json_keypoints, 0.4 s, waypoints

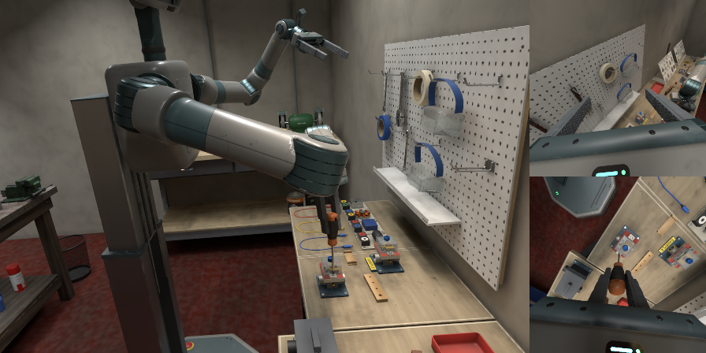R 516 -136 228, 8 -17 -98, 88 48 -1, 32. L 624 314 693, 63 -63 -46, -71 -71 0, 128. Base. Camera 364 -1041 700, -3 95 -32, 100 0 -9
{"right": {"points": [506.6, -115.8, 345.5, 493.3, -148.9, 227.9, 539.4, -123.9, 227.4]}, "left": {"points": [548.1, 388.9, 748.2, 571.5, 261.2, 693.4, 675.9, 366.1, 693.3]}, "base": [0.0, 0.0, 0.000]}

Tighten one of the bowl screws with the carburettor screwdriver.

{"right": {"points": [504.4, -115.5, 349.4, 498.8, -148.2, 232.0, 534.6, -123.8, 231.5]}, "left": {"points": [548.7, 389.1, 747.9, 572.0, 261.4, 692.9, 676.5, 366.3, 693.0]}, "base": [-0.1, -0.1, 0.000]}
